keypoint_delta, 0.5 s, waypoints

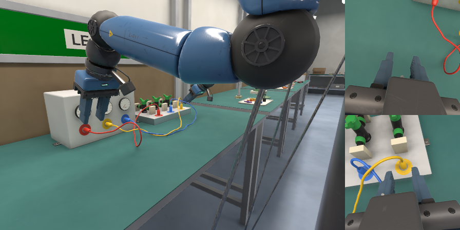R 86 185 1075, -58 67 46, 62 0 78, 34. L -215 124 480, -35 90 25, 62 3 78, 34. Base. Camera 1078, 0 25 97, 100 1 0

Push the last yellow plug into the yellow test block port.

R526425479535539471535540471 L500500500 B500500500
